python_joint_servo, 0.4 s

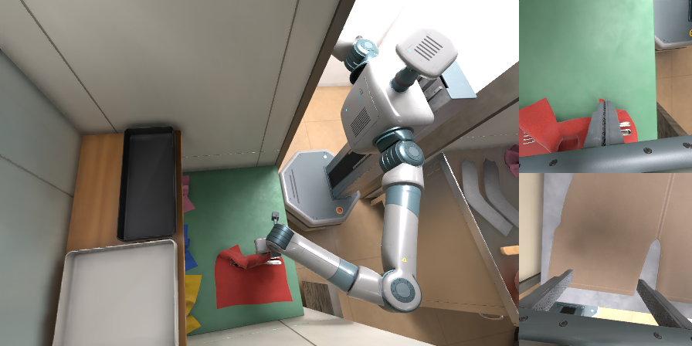R joints 93 51 -83 124 97 -97 74, 492 -240 930, 0 0 -100, 0 -100 0, 128. L joints 97 70 -108 110 89 -78 -48, 526 443 813, 0 -1 -100, -100 -4 0, 2. Torso joints 612. Base. Camera 697 551 1850, -16 -38 -91, -98 14 12
right.servo_j([1.625, 0.888, -1.450, 2.168, 1.691, -1.686, 1.289])
right.gripper.move(0.128)
left.servo_j([1.693, 1.215, -1.876, 1.915, 1.547, -1.370, -0.839])
left.gripper.move(0.002)
torso.move(0.612)
base.move(0.000, 0.000, 0.000)

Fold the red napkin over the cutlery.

right.servo_j([1.626, 0.888, -1.450, 2.169, 1.691, -1.686, 1.290])
left.servo_j([1.750, 1.265, -1.836, 1.948, 1.588, -1.455, -0.860])
left.gripper.move(0.003)
